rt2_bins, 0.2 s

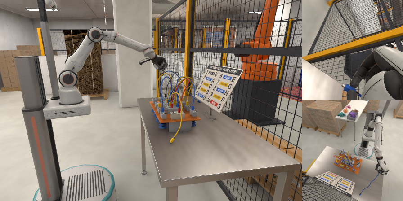R 845 127 1138, 51 -16 -84, 47 87 12, 0, tips 24 51 155, 26 79 157, 10 65 87, -15 62 78, -32 60 71. Base. Camera 205 -1385 1368, 31 91 -28, 95 -32 -1

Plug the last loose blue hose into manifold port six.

0 128 128 128 128 128 128 255 128 128 128 128 128 128 128 128 128 128 128 128 128 128 128 128 128 128
